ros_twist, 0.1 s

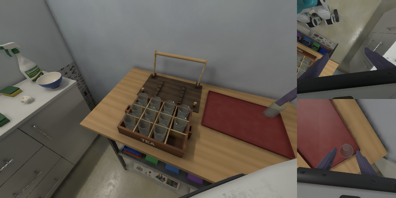R 321 -755 120, 10 2 -99, 9 -100 -1, 69. L 337 330 322, 0 0 -100, 0 100 0, 128. Base. Head -17 46. Camera 147 -24 522, 67 -21 -72, -30 -96 0

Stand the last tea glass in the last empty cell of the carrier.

right_twist: {linear: {x: -0.001, y: 0.000, z: -0.115}, angular: {x: 0.00, y: 0.00, z: 0.00}}
right_gripper: {position: 0.069}
left_twist: {linear: {x: 0.000, y: 0.000, z: 0.000}, angular: {x: 0.00, y: 0.00, z: 0.00}}
left_gripper: {position: 0.128}
cmd_vel: {linear: {x: 0.000, y: 0.000}, angular: {z: 0.00}}
head: {pan: 0.00, tilt: 0.00}
